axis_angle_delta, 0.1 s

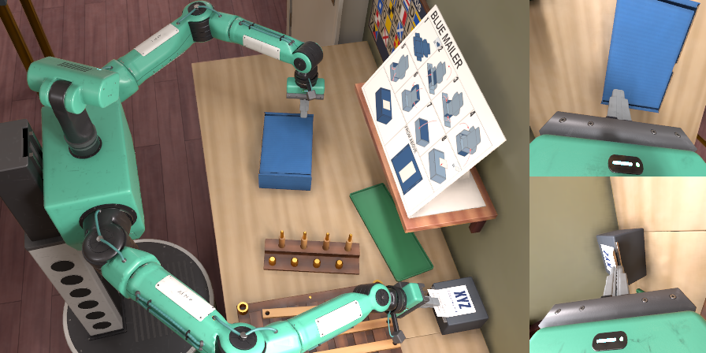R 834 -486 952, 87 -6 -50, -50 4 -87, 0. L 672 172 1003, -4 -13 -99, -96 29 0, 0. Base. Camera 291 -955 2373, 12 55 -82, 97 -23 -1

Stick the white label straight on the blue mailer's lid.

right position: -0.2 0.0 -0.3; rotation: 0.26 0.89 -0.37 0.3; gripper: 0.0
left position: 0.0 0.0 0.0; gripper: 0.0
base: 0.0 0.0 0.0
